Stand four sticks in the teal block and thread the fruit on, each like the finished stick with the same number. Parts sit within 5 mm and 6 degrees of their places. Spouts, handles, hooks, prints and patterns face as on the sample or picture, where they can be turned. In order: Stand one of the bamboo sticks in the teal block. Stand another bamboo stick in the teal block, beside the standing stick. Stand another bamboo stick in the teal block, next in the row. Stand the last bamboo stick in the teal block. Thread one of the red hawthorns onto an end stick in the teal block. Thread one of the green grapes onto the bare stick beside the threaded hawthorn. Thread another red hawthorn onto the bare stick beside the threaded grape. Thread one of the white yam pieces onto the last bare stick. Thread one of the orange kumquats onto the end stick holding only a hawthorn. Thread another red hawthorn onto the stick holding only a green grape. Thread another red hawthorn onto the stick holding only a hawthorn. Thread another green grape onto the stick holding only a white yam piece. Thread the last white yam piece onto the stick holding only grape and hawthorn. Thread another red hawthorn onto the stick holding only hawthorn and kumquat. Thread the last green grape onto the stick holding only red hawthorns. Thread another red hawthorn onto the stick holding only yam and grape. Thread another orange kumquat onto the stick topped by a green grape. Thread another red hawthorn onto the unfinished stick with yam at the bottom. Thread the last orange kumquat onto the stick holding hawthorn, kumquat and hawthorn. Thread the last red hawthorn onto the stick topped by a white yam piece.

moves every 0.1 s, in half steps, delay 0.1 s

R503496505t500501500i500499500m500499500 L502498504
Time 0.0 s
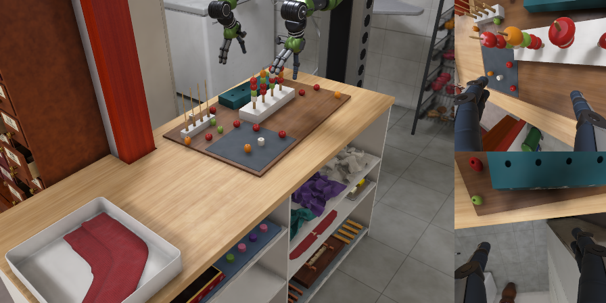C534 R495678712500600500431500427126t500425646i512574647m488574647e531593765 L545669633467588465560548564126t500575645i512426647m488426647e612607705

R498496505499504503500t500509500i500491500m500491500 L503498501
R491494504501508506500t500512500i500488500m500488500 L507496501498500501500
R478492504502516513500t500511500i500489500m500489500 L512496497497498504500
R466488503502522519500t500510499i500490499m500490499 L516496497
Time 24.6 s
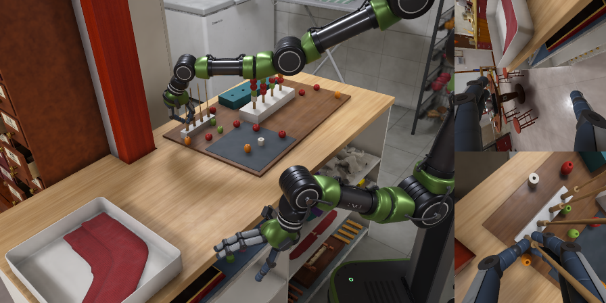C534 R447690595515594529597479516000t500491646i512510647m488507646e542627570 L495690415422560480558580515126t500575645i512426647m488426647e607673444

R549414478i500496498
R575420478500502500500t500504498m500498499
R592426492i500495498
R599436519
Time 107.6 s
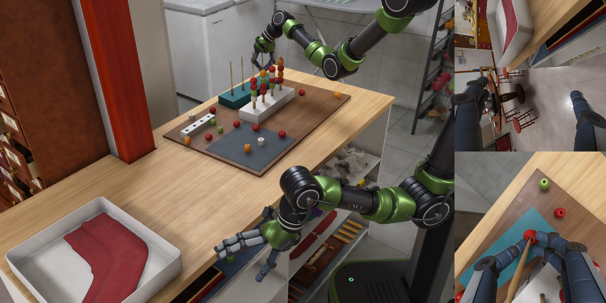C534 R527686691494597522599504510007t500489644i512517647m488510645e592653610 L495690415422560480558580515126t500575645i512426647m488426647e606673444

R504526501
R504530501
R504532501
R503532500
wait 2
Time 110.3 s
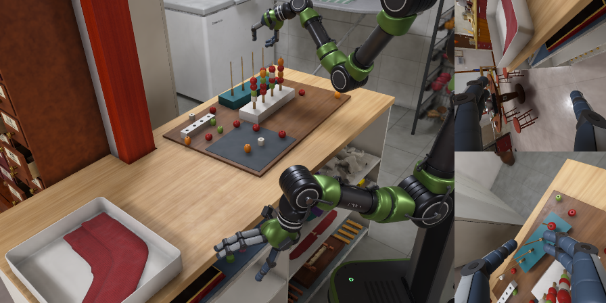C534 R523653679461585536591541502041t500471645i512529647m488528646e598663598 L495690415422560480558580515126t500575645i512426647m488426647e606673444

R425524391489492492500
R421530395491492489500
R417536399494492486500
R417540402498492484500
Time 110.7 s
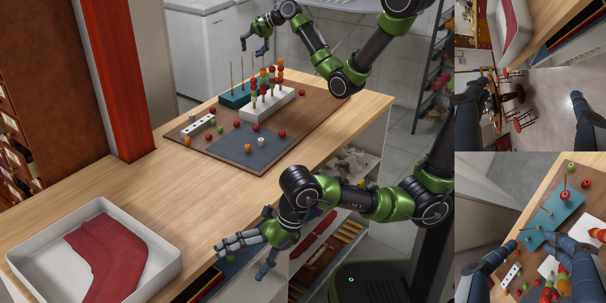C534 R510657661464589529593537504041t500471645i512529647m488528646e593664592 L495690415422560480558580515126t500575645i512426647m488426647e606673444

R418544401500492483500
R422546399498492482500
R428550396497494480500
R434554396497496480500
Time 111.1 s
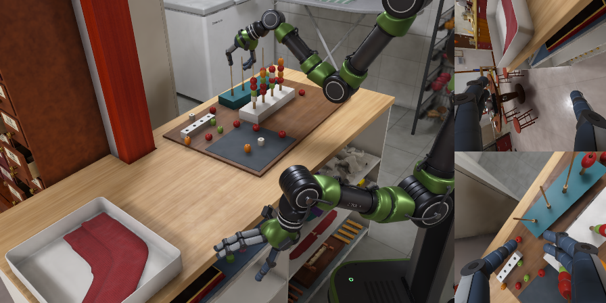C534 R498664647471592527596528507041t500471645i512529647m488528646e588664587 L495690415422560480558580515126t500575645i512426647m488426647e606673444

R441560395496498482500
R446564395496498482500
R455568394493500482500
R461572394493502479500
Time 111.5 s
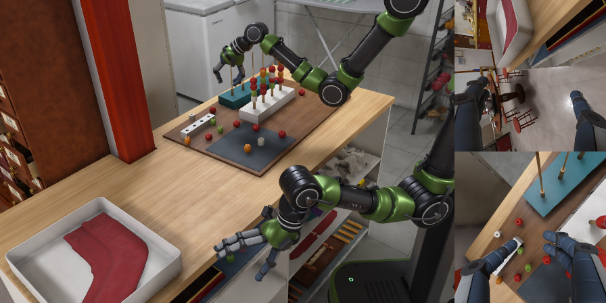C534 R487674629481595524598517508041t500471645i512529647m488528646e583663580 L495690415422560480558580515126t500575645i512426647m488426647e606673444

R466576394493506479500
R470576396494506480500
R479568404494506483500
R485558418497504486500
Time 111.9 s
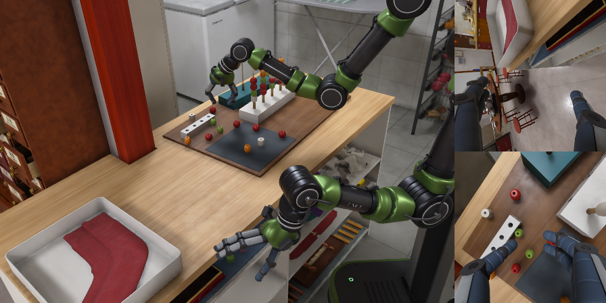C534 R481688609495598520600504505041t500471645i512529647m488528646e579663573 L495690415422560480558580515126t500575645i512426647m488426647e606673444

R492544439497502489500
R497534458499502493500
R498520476
hold
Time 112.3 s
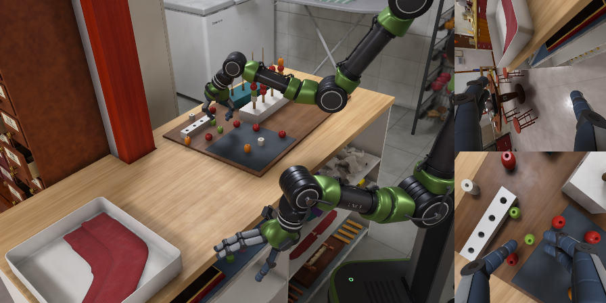C534 R479695600501598519600498503041t500471645i512529647m488528646e578662570 L495690415422560480558580515126t500575645i512426647m488426647e606673444

hold
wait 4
R503498503
hold
hold
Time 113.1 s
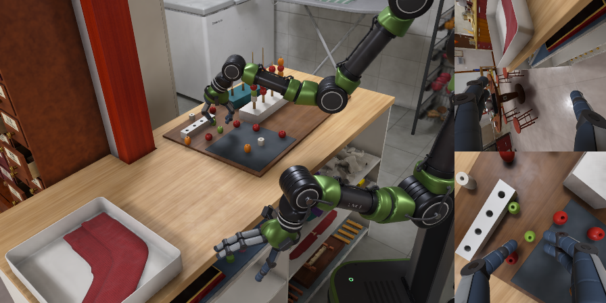C534 R479697599502598519600498503041t500471645i512529647m488528646e578662569 L495690415422560480558580515126t500575645i512426647m488426647e606673444

hold
hold
R500510500503500500500t500505500i500495500m500496500
R500524497
R500538497503498500500i500495500m500496500
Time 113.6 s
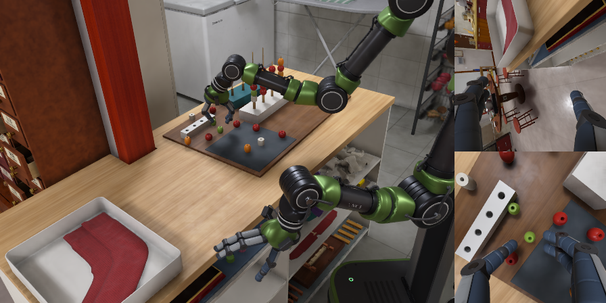C534 R479698599502598520600498503037t500473645i512527647m488527646e578663569 L495690415422560480558580515126t500575645i512426647m488426647e606673444

R500542497
R501536499501500501500t500506498i500495498m500495499
R501528499501500501500t500502500i500498500m500499500
R503516500t500504499i500496499m500497499
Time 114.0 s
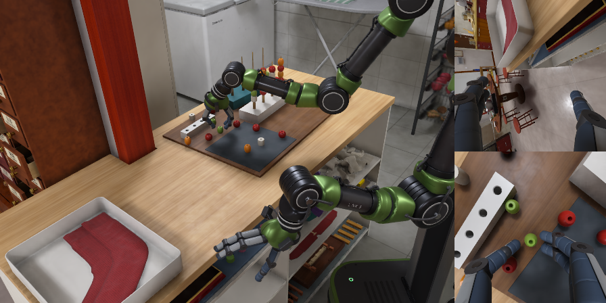C534 R478703599502598521600498504029t500476645i512523646m488523646e579663569 L495690415422560480558580515126t500575645i512426647m488426647e606673444

Rt500498501i500501501m500501501
hold
hold
Rt500503500i500496500m500496500
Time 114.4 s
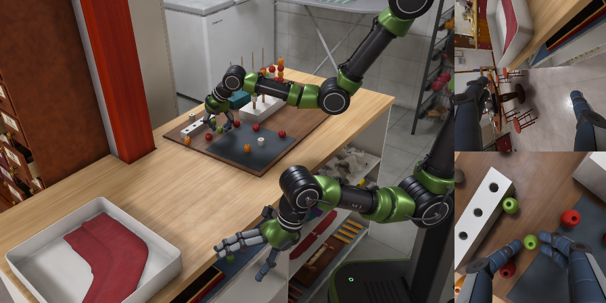C534 R479706599501598521600498503028t500477645i512522647m488523647e579663569 L495690415422560480558580515126t500575645i512426647m488426647e606673444

Rt500504500i500495500m500495500
Rt500504500i500495500m500495500
Rt500504500i500495500m500495500
Rt500504500i500495500m500495500
Rt500504500i500495500m500495500
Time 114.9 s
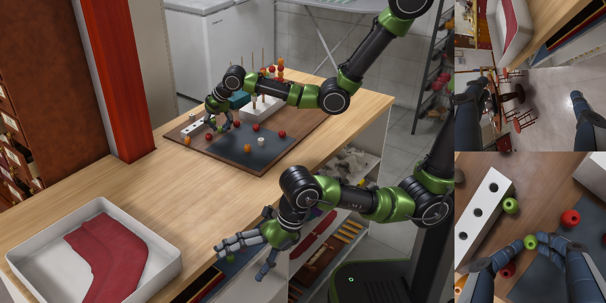C534 R479706599501598521600498503017t500482645i512516647m488517647e579664569 L495690415422560480558580515126t500575645i512426647m488426647e606673444

Rt500499500i500495500m500499500
Rt500502499i500498499m500498499
Rt500506498i500496498m500495498
Rt500509497m500495498
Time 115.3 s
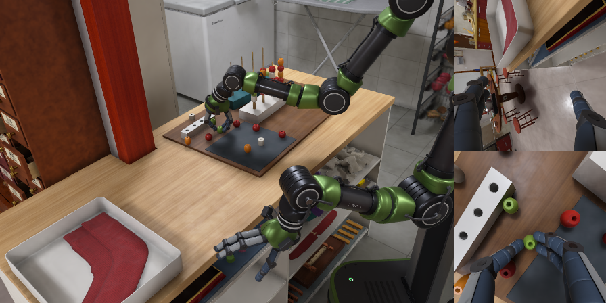C534 R479706599501598521600498503015t500482646i512513647m488515647e579663569 L495690415422560480558580515126t500575645i512426647m488426647e606673444

R501496499i500496498m500495498
R501484499i500495498m500494498
R503470503i500494498
R509458517
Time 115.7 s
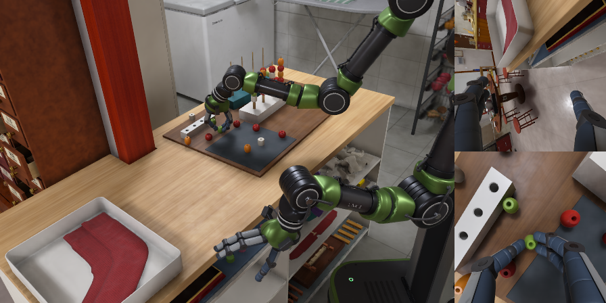C534 R479705599501598521600498504012t500484645i512513646m488514646e579663569 L495690415422560480558580515126t500575645i512426647m488426647e606673444

R516450535500502500500m500494498
R526442559500504500500t500507498
R532430579
R538424593500504500500i500494498
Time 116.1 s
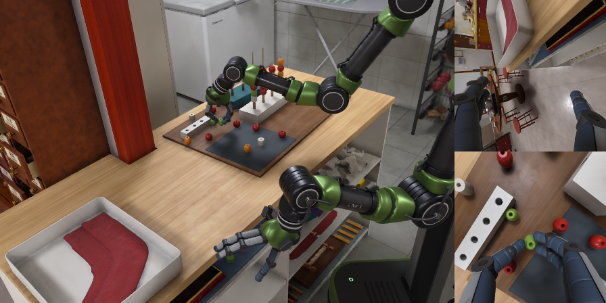C534 R481696605501598521600498502012t500484645i512513646m488514646e579663572 L495690415422560480558580515126t500575645i512426647m488426647e606673444

R541420599500506500500
R542418600500506500500
R542416600500506500500
R542414600500506500500
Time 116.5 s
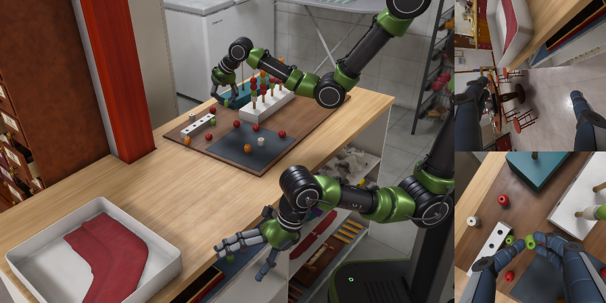C534 R486685619501598521600499500012t500485645i512513646m488514646e578662577 L495690415422560480558580515126t500575645i512426647m488426647e606673444

R541412599501506499500
R539412597500506500500
R538410596500506500500
R538414599500506500500
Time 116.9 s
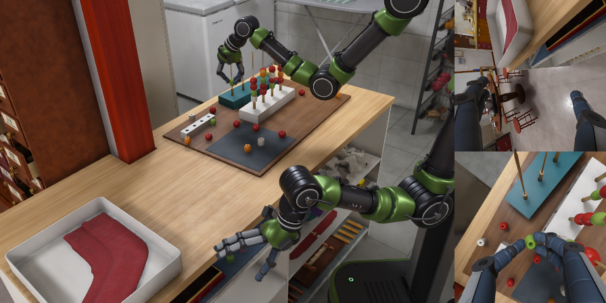C534 R494669638502598521600499496012t500485645i512513646m488514646e575656589 L495690415422560480558580515126t500575645i512426647m488426647e606673444

R539418603501506499500
R539430608501506499500
R540440614500506500500
R540458614500506500500
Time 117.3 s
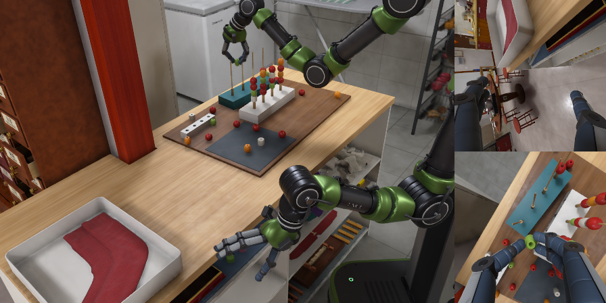C534 R500656655503598521600498493012t500485645i512513646m488514646e572649600 L495690415422560480558580515126t500575645i512426647m488426647e606673444

R538472610
R534486592
R528494569
R517500539
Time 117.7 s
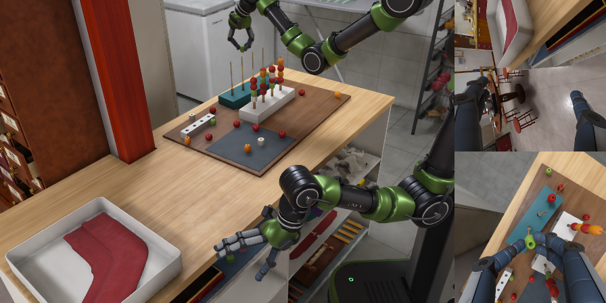C534 R505652672504598520600498490012t500485645i512513646m488514646e573644608 L495690416422560480558580515126t500575645i512426647m488426647e606673444

hold
hold
hold
hold
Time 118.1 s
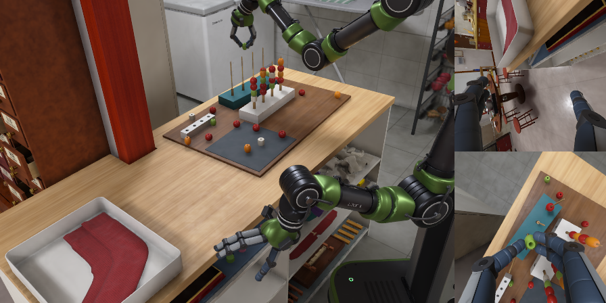C534 R507652677504598520600498491012t500485645i512513646m488514646e574642610 L495690416422560480558580515126t500575645i512426647m488426647e606673444

hold
R503496497
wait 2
R513498501
R521500507
R536502515
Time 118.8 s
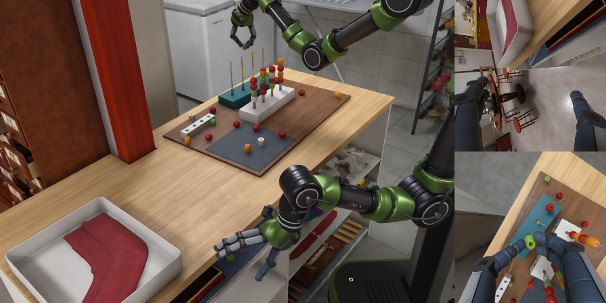C534 R508652677504598521600498490012t500485645i512513646m488514646e575643611 L495690416422560480558580515126t500575645i512426647m488426647e606673444

R541506521
R540508519
R531510517499502501500
R518512507
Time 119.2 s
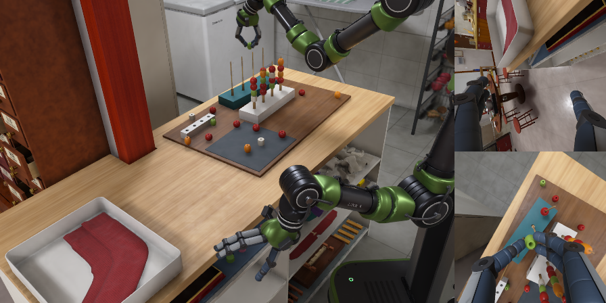C534 R513654680504598521600498490012t500485645i512513646m488514646e577644611 L495690416422560480558580515126t500575645i512426647m488426647e606673444

R509514503
R504516499
R503516497
R504518499
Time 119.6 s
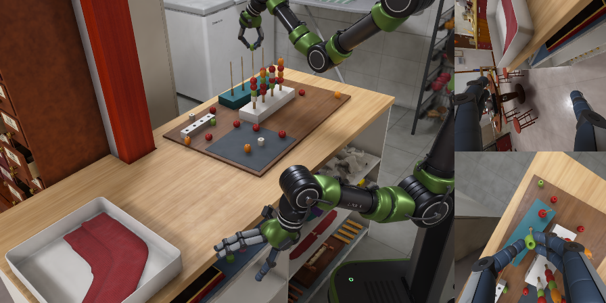C534 R515656681503598520599499490012t500485645i512513646m488514646e579646611 L495690415422560480558580515126t500575645i512426647m488426647e606673444

R504520499
R501518499
R501518499
hold
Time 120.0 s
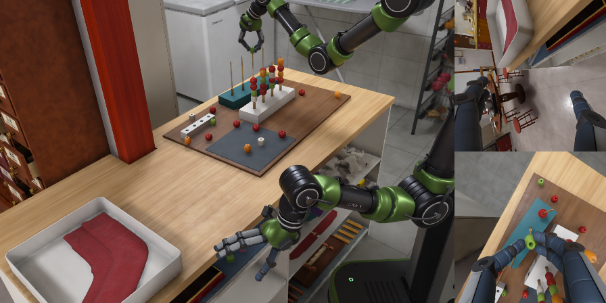C534 R515659681503598520599499490011t500485645i512513646m488514646e580647611 L495690415422560480558580515126t500575645i512426647m488426647e606673444

hold
hold
R503500497
hold
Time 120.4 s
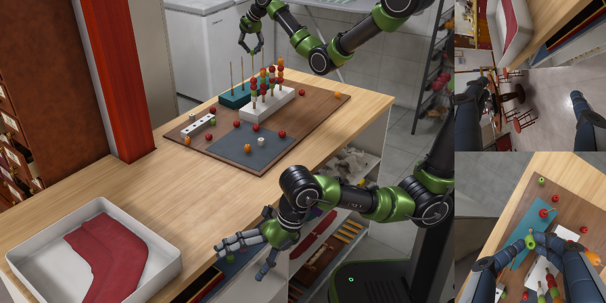C534 R515661681503598520599499490011t500485645i512513646m488514646e580647610 L495690416422560480558580515126t500575645i512426647m488426647e606673444

hold
Rt500504499i500497499m500497500
R501494496t500501500i500499500m500499500
R501486496499506499500t500498500i500502500m500501500
R499476496496514499500t500497500i500503500m500503500
R499472496493520499500
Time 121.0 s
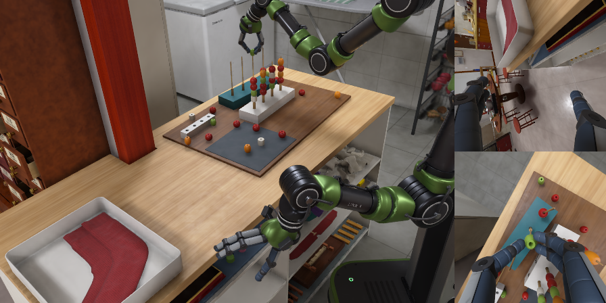C534 R515660681504598520599498488014t500483645i512514647m488515647e579646610 L495690416422560480558580515126t500575645i512426647m488426647e606673444

R499472496493522499500t500499500i500501500
R500480497496516499500i500502500
hold
hold
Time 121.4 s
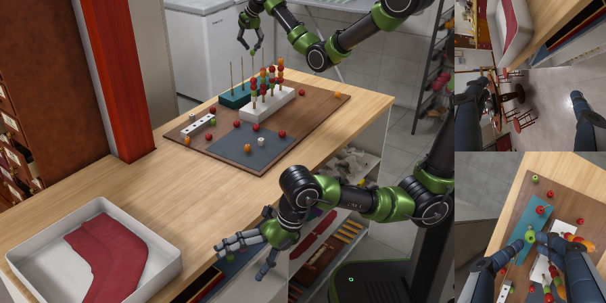C534 R515657681507599516598497478018t500481645i512516647m488517647e578644612 L495690416422560480558580515126t500575645i512426647m488426647e606673444

hold
hold
Rt500504500i500495500m500494500
hold
